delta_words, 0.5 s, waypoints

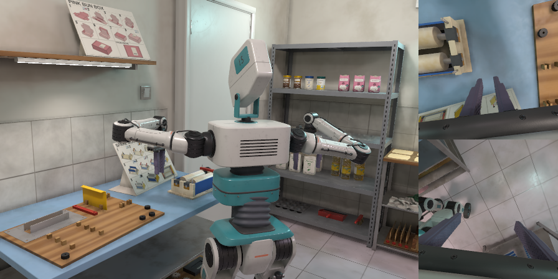R 534 463 1733, 0 100 0, 95 0 32, 128. L -245 500 1690, 0 100 0, -56 1 -83, 26. Base. Camera 635, 1 19 98, 100 -3 0

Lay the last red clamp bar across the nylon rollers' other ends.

R right 0 tipaway 0 L left 156 down 4 near 132 ccw 2 B500500500
